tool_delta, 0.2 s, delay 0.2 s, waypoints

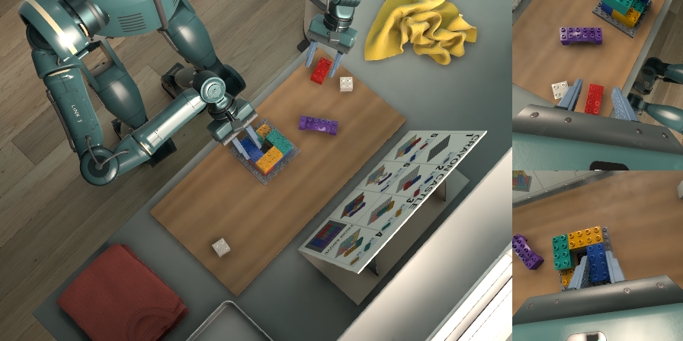R -41 1654 602, 43 79 -44, -71 0 -70, 30. L 135 1636 814, -25 83 -49, -89 0 45, 54. Base. Camera 1711, -2 95 31, 100 2 0

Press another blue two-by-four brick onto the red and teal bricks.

R499499501500500500511 L478502527499500501500 B500500500
